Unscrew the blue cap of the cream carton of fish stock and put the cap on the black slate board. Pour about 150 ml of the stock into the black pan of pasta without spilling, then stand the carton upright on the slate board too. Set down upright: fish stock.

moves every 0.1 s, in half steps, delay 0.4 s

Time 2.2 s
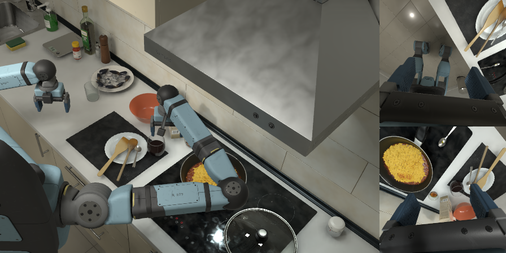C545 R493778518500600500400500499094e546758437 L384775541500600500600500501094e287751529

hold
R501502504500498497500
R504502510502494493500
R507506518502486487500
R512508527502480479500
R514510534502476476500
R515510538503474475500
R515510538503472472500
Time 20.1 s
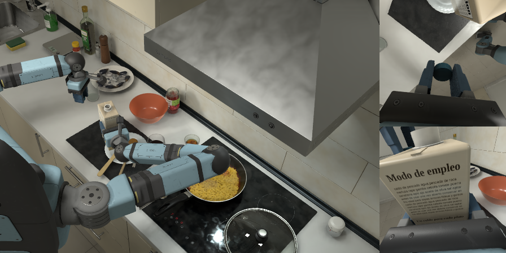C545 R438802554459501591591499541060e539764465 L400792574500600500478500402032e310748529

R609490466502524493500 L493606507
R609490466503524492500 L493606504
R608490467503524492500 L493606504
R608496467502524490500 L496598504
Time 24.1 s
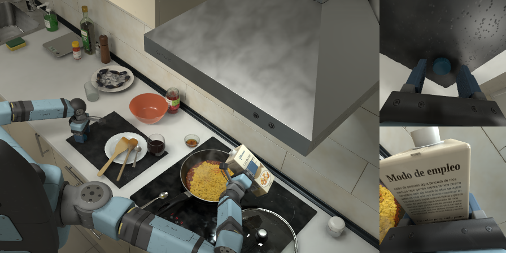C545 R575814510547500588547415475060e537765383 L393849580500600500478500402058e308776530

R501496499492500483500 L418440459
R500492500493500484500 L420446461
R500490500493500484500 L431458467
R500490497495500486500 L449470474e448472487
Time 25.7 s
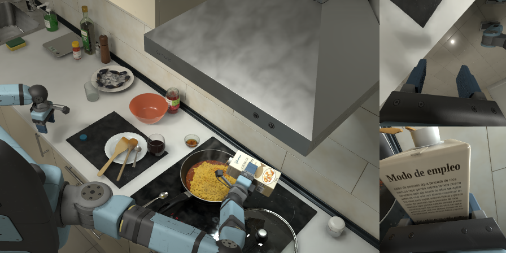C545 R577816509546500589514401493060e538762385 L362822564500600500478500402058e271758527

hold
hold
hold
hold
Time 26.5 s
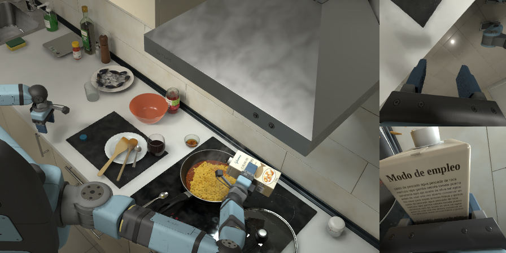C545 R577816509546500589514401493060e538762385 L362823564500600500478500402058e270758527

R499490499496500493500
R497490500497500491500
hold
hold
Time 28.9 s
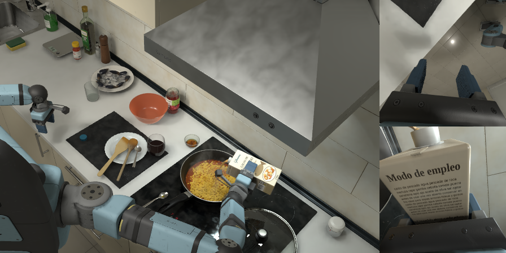C545 R577814509546500589506400496060e538761385 L362823564500600500478500402058e270758527

hold
hold
hold
hold
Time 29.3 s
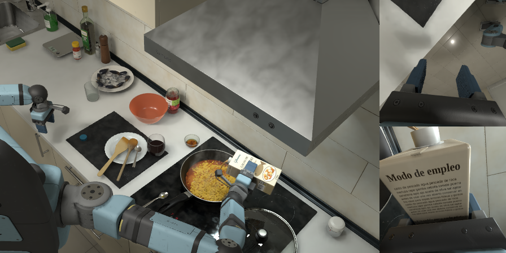C545 R577814509546500589506400496060e538761385 L362823564500600500478500402058e270758527

hold
hold
hold
hold
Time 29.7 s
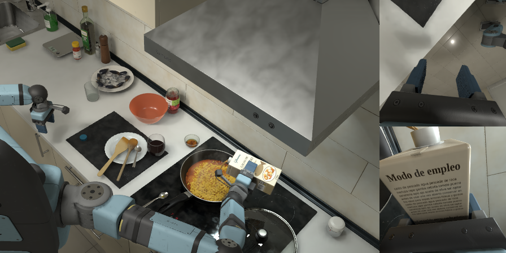C545 R577814509546500589506400496060e538761385 L362823564500600500478500402058e270758527

hold
hold
hold
hold
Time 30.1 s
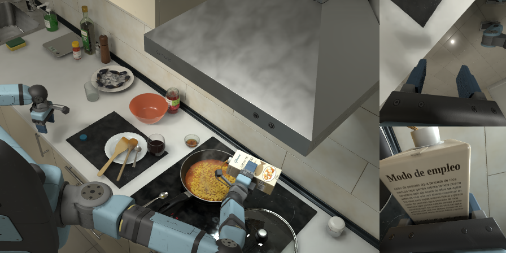C545 R577814509546500589506400496060e538761385 L362823564500600500478500402058e270758527

hold
hold
hold
hold
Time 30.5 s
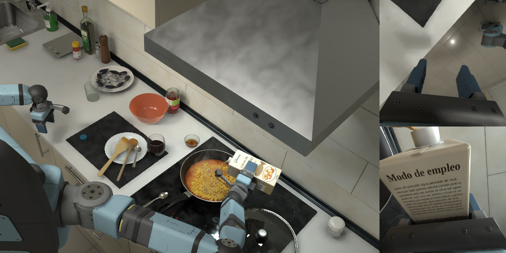C545 R577814509546500589506400496060e538761385 L362823564500600500478500402058e270758527

hold
hold
hold
hold
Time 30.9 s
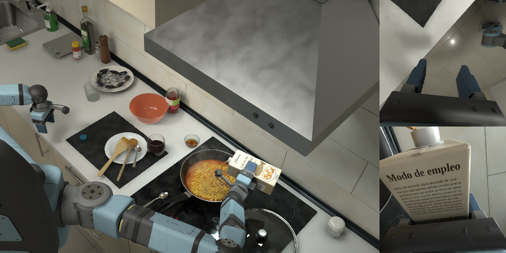C545 R577814509546500589506400496060e538761385 L362823564500600500478500402058e270758527

hold
hold
hold
hold
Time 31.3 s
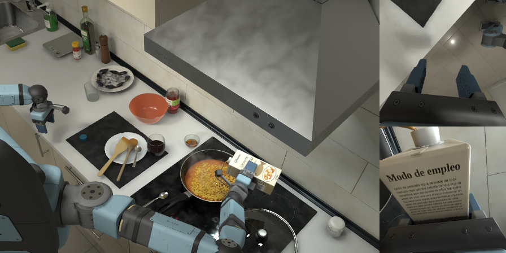C545 R577814509546500589506400496060e538761385 L362823564500600500478500402058e270758527

hold
hold
hold
hold
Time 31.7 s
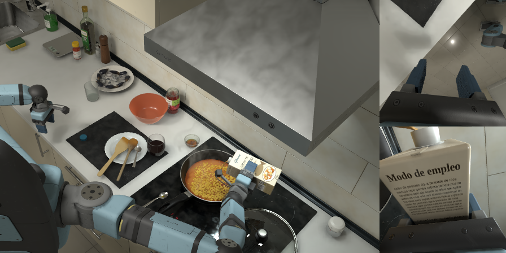C545 R577814509546500589506400496060e538761385 L362823564500600500478500402058e270758527

hold
hold
hold
hold
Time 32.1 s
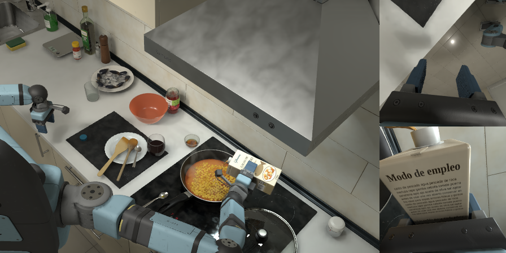C545 R577814509546500589506400496060e538761385 L362823564500600500478500402058e270758527

hold
hold
R499498499501500504500
R497500500506500509500e499512496
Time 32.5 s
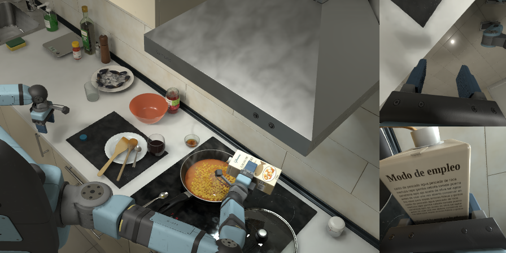C545 R577814509546500589506400496060e538761385 L362823564500600500478500402058e270758527

R499504501508500514500
R499506501512500521500
R496504501515500527500
R491498503515500530500
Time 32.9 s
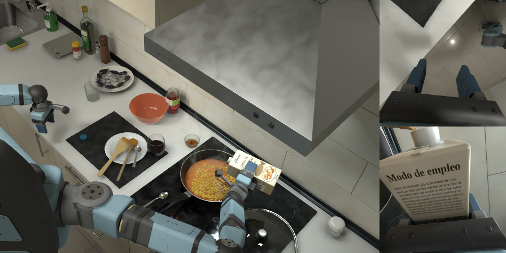C545 R577814508546500589509401495060e537762384 L362822564500600500478500402058e270758527

R487494504517500531500
R483488508518498530500e499514493
R471480517517496529500e496518493
R456472526515494530500
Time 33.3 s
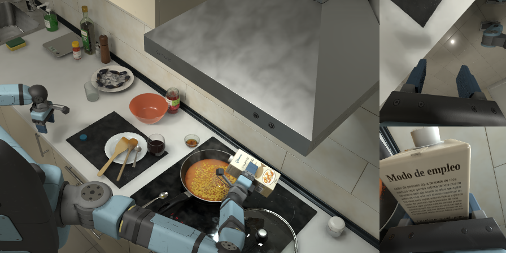C545 R576816509547500589527405486060e537764384 L362823564500600500478500402058e270758527

R437462536514492531500
R424456543514492531500
R420452547515490530500
R419454548515488530500e508510520 L499500501
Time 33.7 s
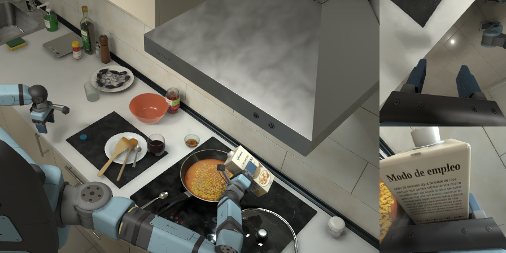C545 R571813512545500589550417475060e537767383 L362822564500600500478500402058e270758527

R416458548512488530500
R413466548511486528500
R407476548510484527500
R403486550507482527500e516508548
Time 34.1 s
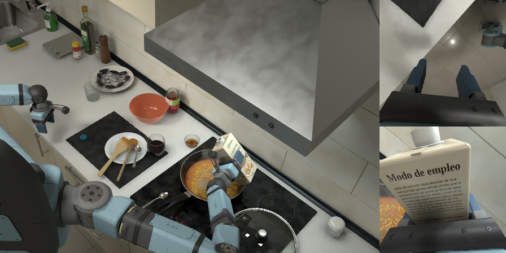C545 R555804521538501592571435471060e538767386 L362823564500600500478500402058e270758527

R400492550507480527500e516512557
R399496551505480526500e518508567
R396498551505480526500e517504572
R397496552505478526500
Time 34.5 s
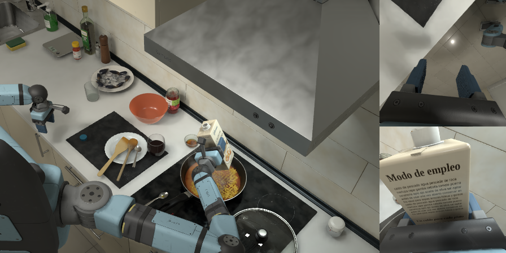C545 R536798532528501596586456476060e542768396 L362823564500600500478500402058e270758527

R399496551504478524500
R399498551503480520500
R399498554501482516500
R403500558501482513500
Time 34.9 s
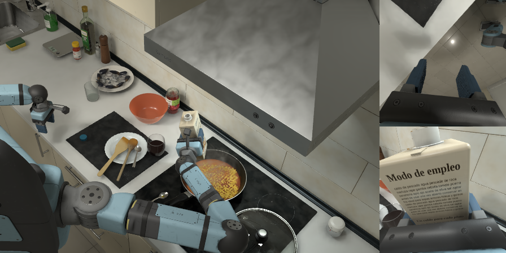C545 R513798544512502599596476488060e545769412 L362823564500600500478500402058e270758527

R404500560501482507500
R406500558500484506500
R407498560499484504500e482490607
R407500560499482504500e475488609
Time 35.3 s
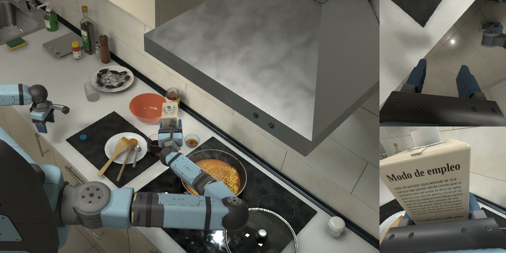C545 R494798554499501600599490501060e547767428 L362823564500600500478500402058e270758527

R407500560501482504500e466492606
R406502558501484504500e462496601
R407510557500486503500e458502600
R410518554499486501500e452506594
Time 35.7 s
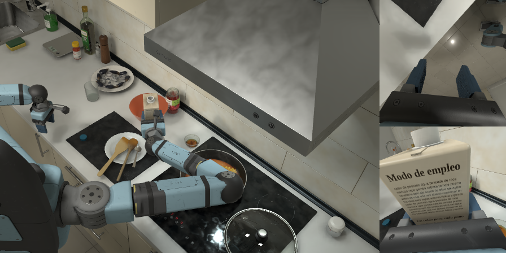C545 R470799569484501599599496516060e542765458 L362822564500600500478500402058e270758527

R413530551499488501500e448512590 Le500498500
R416538548500490500500e444518586 Le500498500
R417544547500490500500e442522578
R422548546500492500500e441528571
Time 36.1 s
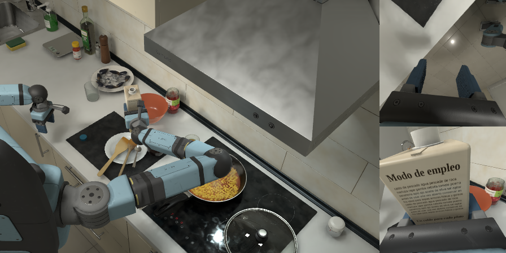C545 R450801582472500596596499528060e533765480 L362823564500600500478500402058e270758527

R430550543500494500500e441530563
R440552536500496500500e441536554
R457552525e454534539
R471548517e464532526
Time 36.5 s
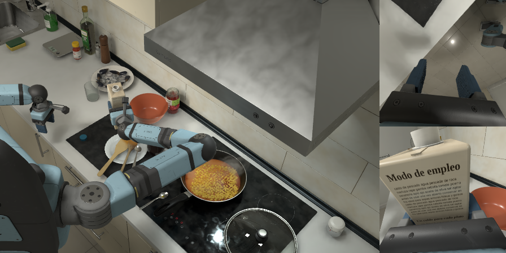C545 R431810593465500593593499536060e520771498 L362823564500600500478500402058e270758527

R486538508e481524512
R494530503e486522508
R501524499e494514503
R501514499e496510501
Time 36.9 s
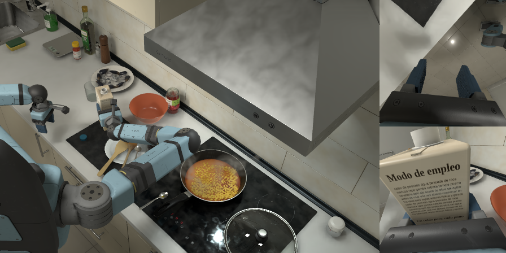C545 R419822600462500593593500538060e509778507 L362823564500600500478500402058e270758527

R500506500500498500500e500502500
hold
hold
hold
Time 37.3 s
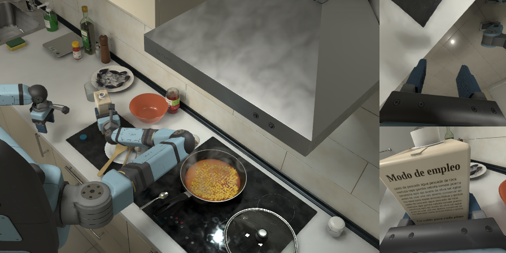C545 R417828601462501593593499538060e507781508 L362823564500600500478500402058e270758527

hold
R500500500501500501527
hold
R500500500
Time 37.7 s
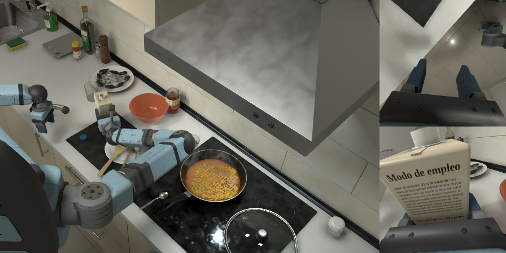C545 R417829601462500592592500538060e507781508 L362823564500600500478500402058e270758527

hold
hold
hold
R503500494
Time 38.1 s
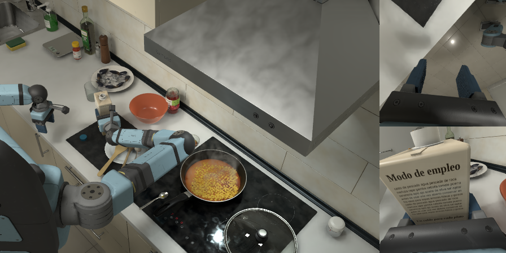C545 R417829601462500592592500538062e507782508 L362823564500600500478500402058e270758527

R506494483
R513486468
R522476448
R526466435e547474460
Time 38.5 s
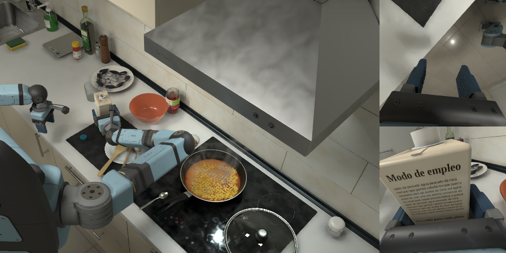C545 R417829601462500592592500538087e507782508 L362823564500600500478500402058e270758527

R529456430e550468454
R528444431e553464448
R526436435e549466447
R522438445e540468452
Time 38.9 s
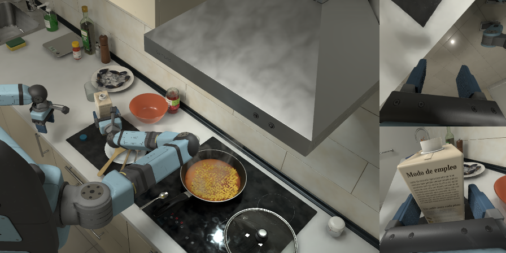C545 R421825592462500592592500538087e515778501 L362823564500600500478500402058e270758527

R515454461
R509472477
hold
hold
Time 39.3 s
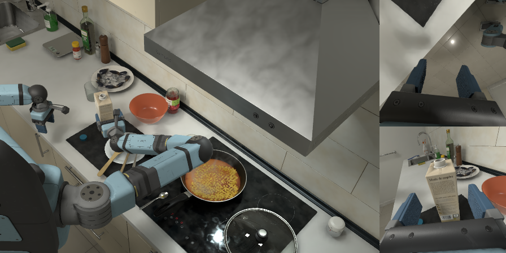C545 R427813578462500592592500538087e526771490 L362823564500600500478500402058e270758527

hold
hold
hold
R500500500
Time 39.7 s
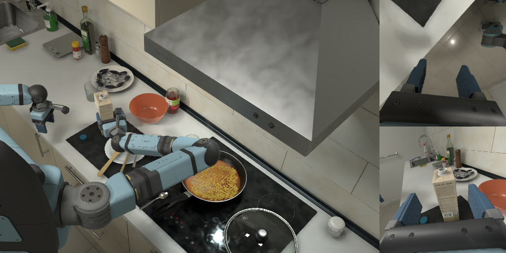C545 R429807573462500592592500538087e528769487 L362822564500600500478500402058e270758527

hold
R501502501
hold
hold
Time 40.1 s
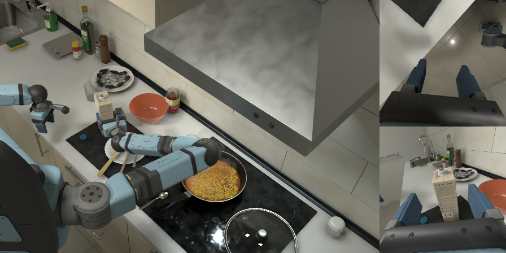C545 R429808573462500592592500538087e528769487 L362822564500600500478500402058e270758527

hold
hold
hold
hold
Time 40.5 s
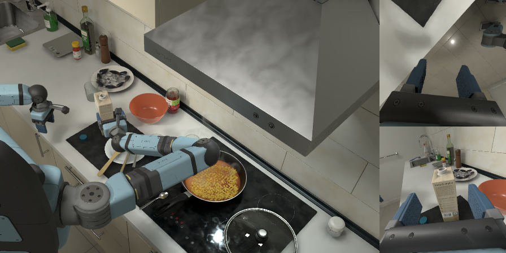C545 R429808574462500592592500538087e528769487 L362823564500600500478500402058e270758527

hold
hold
hold
hold
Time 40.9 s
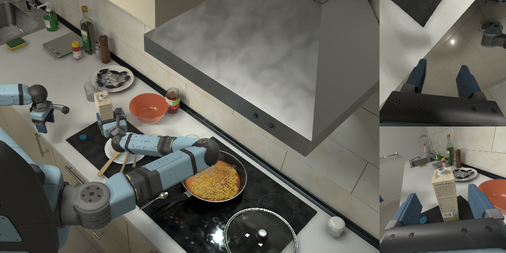C545 R429808574462500592592500538087e528769487 L362823564500600500478500402058e270758527

hold
hold
hold
hold
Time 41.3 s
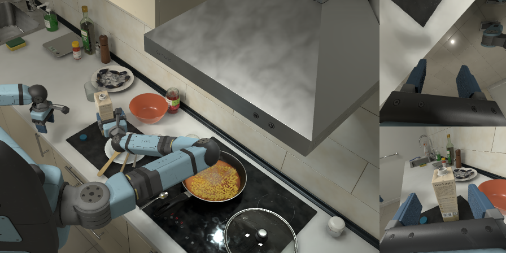C545 R429808574462500592592500538087e528769487 L362823564500600500478500402058e270758527

hold
hold
hold
hold
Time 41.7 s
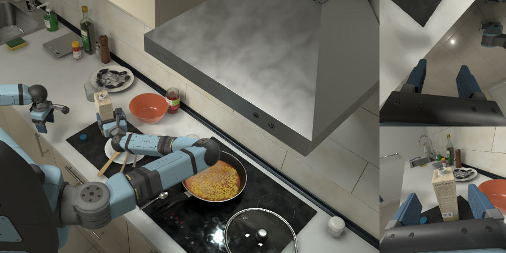C545 R429808574462500592592500538087e528769487 L362823564500600500478500402058e270758527

hold
hold
hold
hold
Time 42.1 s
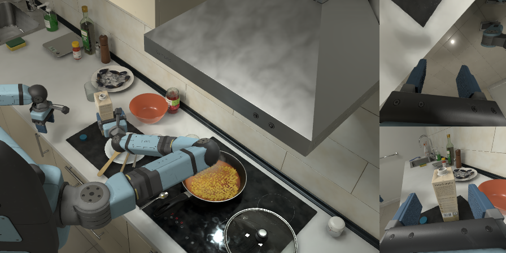C545 R429808574462500592592500538087e528769487 L362823564500600500478500402058e270758527

hold
hold
hold
hold
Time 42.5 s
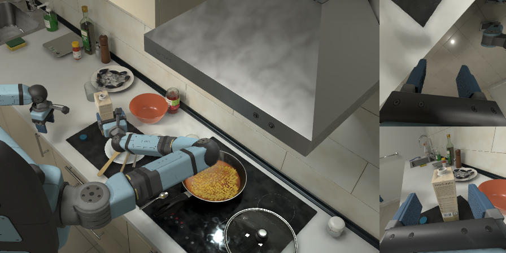C545 R429808574462500592592500538087e528769487 L362823564500600500478500402058e270758527

hold
hold
hold
hold
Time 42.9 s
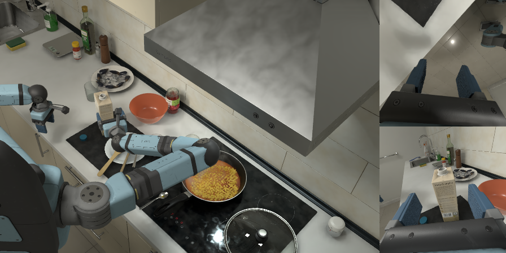C545 R429808574462500592592500538087e528769487 L362823564500600500478500402058e270758527

hold
hold
hold
hold
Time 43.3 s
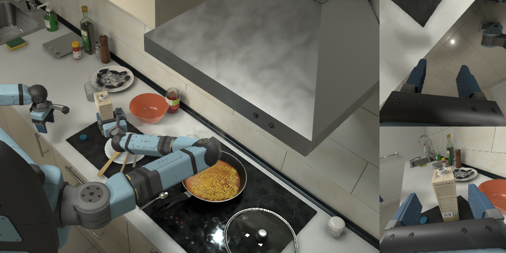C545 R429808574462500592592500538087e528769487 L362823564500600500478500402058e270758527

hold
hold
hold
hold
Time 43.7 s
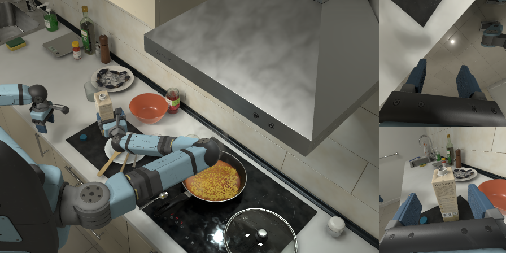C545 R429808574462500592592500538087e528769487 L362823564500600500478500402058e270758527

done
